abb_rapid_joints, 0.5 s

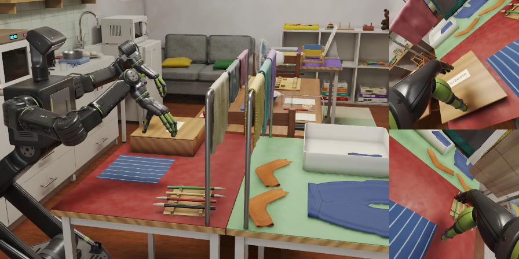R joints 88 29 -64 96 -123 97 -123, 555 -107 977, 0 0 -100, 100 0 0, 96, tips 15 -12 123, 21 106 124, 4 106 125, -13 107 122, -28 104 102. L joints 102 67 -64 126 84 -98 56, 401 261 1028, 0 0 -100, -100 0 0, 96, tips 15 12 123, 21 -106 124, 4 -106 125, -13 -107 122, -28 -104 102. Torso joints 290. Base. Camera 1073 -1753 1527, -22 93 -30, 97 22 -1
T_ROB_R: MoveAbsJ [88.1,29.0,-63.7,95.8,-122.9,97.4,-123.3], vmax, fine, tool0;
T_ROB_R: g_MoveTo 96.0;
T_ROB_R: Set_thumb [14.9,-12.0,123.1];
T_ROB_R: Set_index [21.1,105.6,124.2];
T_ROB_R: Set_middle [3.9,106.3,125.3];
T_ROB_R: Set_ring [-12.5,106.7,121.6];
T_ROB_R: Set_little [-28.2,104.3,102.2];
T_ROB_L: MoveAbsJ [102.1,67.1,-63.8,125.6,84.1,-97.9,55.9], vmax, fine, tool0;
T_ROB_L: g_MoveTo 96.0;
T_ROB_L: Set_thumb [15.1,12.0,123.1];
T_ROB_L: Set_index [21.1,-105.7,124.2];
T_ROB_L: Set_middle [4.0,-106.2,125.3];
T_ROB_L: Set_ring [-12.5,-106.9,121.5];
T_ROB_L: Set_little [-28.1,-104.4,102.2];
Set_torso [290.4];
Set_base [0.0,0.0,0.0];

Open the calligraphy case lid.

T_ROB_L: MoveAbsJ [97.5,74.5,-63.4,128.9,84.8,-90.4,47.8], vmax, fine, tool0;
T_ROB_L: g_MoveTo 83.0;
T_ROB_L: Set_thumb [15.2,5.4,123.9];
T_ROB_L: Set_index [21.0,-98.4,125.0];
T_ROB_L: Set_middle [4.0,-98.8,125.3];
T_ROB_L: Set_ring [-12.5,-99.7,121.6];
T_ROB_L: Set_little [-28.1,-99.1,105.0];
Set_base [0.0,0.1,0.0];
